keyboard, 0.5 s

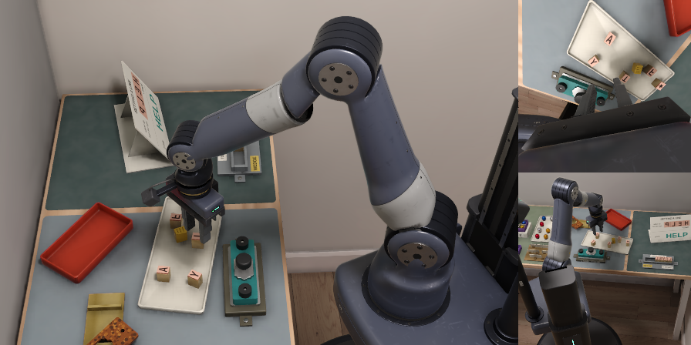R -100 1124 931, 1 100 0, -71 0 71, 34. Base. Camera 1252, 1 72 69, 100 -2 0

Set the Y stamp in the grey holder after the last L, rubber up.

> a7 f63 s35 q16
